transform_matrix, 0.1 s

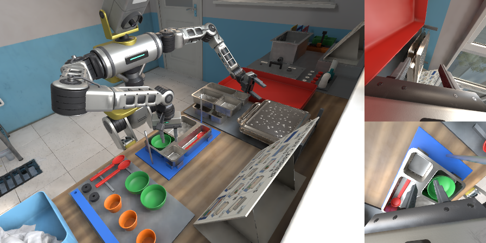R 357 -80 895, 0 0 -100, -68 -74 0, 42. L 475 484 904, 94 -31 -16, 15 -5 99, 72. Base. Camera 842 -453 1448, -58 54 -61, 72 69 -7
right matrix: 0.738 -0.675 -0.001 0.357 -0.675 -0.738 0.003 -0.080 -0.003 -0.002 -1.000 0.895; gripper: 0.042
left matrix: 0.313 0.154 0.937 0.475 0.950 -0.049 -0.309 0.484 -0.001 0.987 -0.162 0.904; gripper: 0.072
base: 0.000 0.000 0.000

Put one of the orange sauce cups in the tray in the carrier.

right matrix: 0.734 -0.680 0.002 0.413 -0.680 -0.734 0.004 -0.081 -0.002 -0.004 -1.000 0.898; gripper: 0.019
